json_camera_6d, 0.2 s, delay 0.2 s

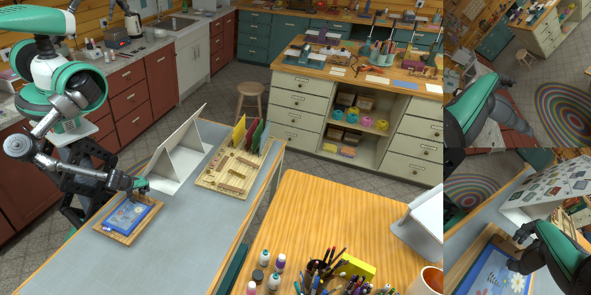R -359 209 1232, 0 80 60, 39 -55 74, 42, tips 15 17 125, 24 74 125, 6 73 125, -10 40 66, -21 39 59. L -550 -710 1545, -1 79 61, -64 46 -61, 96, tips 15 12 123, 21 -106 124, 4 -106 125, -13 -107 122, -28 -104 102. Base. Camera 977, 1 -79 -61
{"right": {"position": [-0.359, 0.209, 1.232], "rotation": [-0.920, -0.237, 0.311, 0.391, -0.554, 0.735], "gripper": 0.042, "thumb": [0.015, 0.017, 0.125], "index": [0.024, 0.074, 0.125], "middle": [0.006, 0.073, 0.125], "ring": [-0.010, 0.040, 0.066], "little": [-0.021, 0.039, 0.059]}, "left": {"position": [-0.550, -0.710, 1.545], "rotation": [0.765, 0.403, -0.503, -0.644, 0.461, -0.610], "gripper": 0.096, "thumb": [0.015, 0.012, 0.123], "index": [0.021, -0.106, 0.124], "middle": [0.004, -0.106, 0.125], "ring": [-0.013, -0.107, 0.122], "little": [-0.028, -0.104, 0.102]}, "base": [0.000, 0.000, 0.000]}

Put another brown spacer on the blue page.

{"right": {"position": [-0.341, 0.174, 1.196], "rotation": [-0.907, -0.286, 0.308, 0.420, -0.585, 0.694], "gripper": 0.029, "thumb": [0.015, 0.026, 0.125], "index": [0.024, 0.066, 0.125], "middle": [0.006, 0.068, 0.125], "ring": [-0.010, 0.040, 0.066], "little": [-0.021, 0.040, 0.059]}, "left": {"position": [-0.549, -0.710, 1.545], "rotation": [0.765, 0.403, -0.503, -0.644, 0.461, -0.611], "gripper": 0.096, "thumb": [0.015, 0.012, 0.123], "index": [0.021, -0.106, 0.124], "middle": [0.004, -0.106, 0.125], "ring": [-0.013, -0.107, 0.122], "little": [-0.028, -0.104, 0.102]}, "base": [0.000, 0.000, 0.000]}
